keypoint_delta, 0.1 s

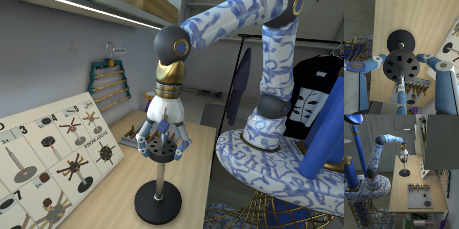R -1 258 348, -1 100 1, -85 -1 53, 73, tips 0 -45 146, 39 22 147, -38 22 146. Base. Camera 1316, 4 41 91, 100 -9 0

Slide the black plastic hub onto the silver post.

R500500500496499502504499497t500499500m499500501 B500500500
